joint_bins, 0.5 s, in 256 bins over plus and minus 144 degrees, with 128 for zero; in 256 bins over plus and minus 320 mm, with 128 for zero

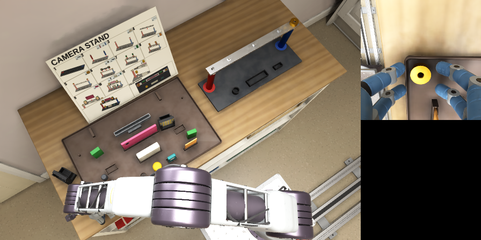R joints -54 40 100 0 40 52, 618 465 30, 0 0 -100, 100 3 0, 43, tips 19 -29 147, 18 30 147, -18 29 147, -18 -31 147. Torso joints 420. Camera 418 272 1097, 29 -19 -94, -54 -84 0

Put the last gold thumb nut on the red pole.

129 128 127 128 129 127 88 128 128 128 128 128 128 128 128 128 128 128 128 128
